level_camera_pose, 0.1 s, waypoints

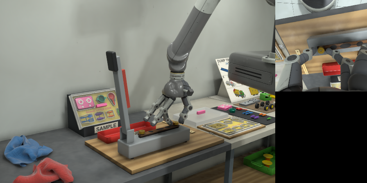R 163 429 1318, 0 100 0, -90 0 -43, 31, tips 0 -28 176, 30 123 158, 0 26 178, -30 124 157. Camera 543, 0 23 97, 100 -1 0
R541607580500600500410500457031t500500500i500500500m500500500r500500500

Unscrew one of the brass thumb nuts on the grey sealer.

R541607580500600500410500456030t500500499i500502499
